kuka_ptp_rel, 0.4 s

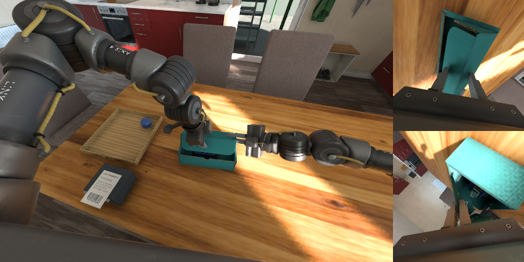R joints 69 51 -90 124 -15 -16 18, 507 -83 890, 42 81 -42, -65 -6 -76, 7. L joints 108 13 -105 122 -63 -12 106, 470 19 911, 29 -26 -92, 95 1 30, 45. Torso joints 649. Base. Camera 128 9 1342, 66 8 -75, 11 -99 0

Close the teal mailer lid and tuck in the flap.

R: PTP_REL {A1 -7.67, A2 0.71, A3 0.26, A4 1.27, A5 10.15, A6 -2.86, A7 -17.21}
R: GRIP(0.0)
L: PTP_REL {A1 -1.23, A2 -5.54, A3 -4.62, A4 6.95, A5 -4.54, A6 -17.06, A7 10.14}
L: GRIP(44.3)
